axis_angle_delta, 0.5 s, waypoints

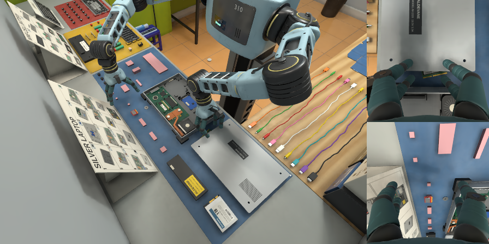R 558 -185 66, 0 17 -98, -100 4 0, 112, tips 19 -66 131, 19 66 131, -19 66 131, -19 -66 131. L 360 197 45, 1 42 -91, 100 -3 0, 56, tips 18 36 131, 19 -36 132, -19 -35 131, -19 35 131. Base. Camera 703 467 750, -33 -44 -84, -78 62 -2

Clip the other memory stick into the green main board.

right position: 0.0 0.0 0.0; thumb: 0.0 0.1 0.0; index: 0.0 0.0 0.0; middle: 0.0 0.0 0.0; ring: 0.0 -0.1 0.0
left position: 0.0 1.4 -1.1; rotation: -0.74 -0.67 0.03 0.1; gripper: 5.6; thumb: 0.0 0.0 0.0; index: 0.0 0.0 -0.1; middle: 0.0 -0.1 0.0; ring: 0.0 0.0 0.0
base: 0.0 0.0 0.0
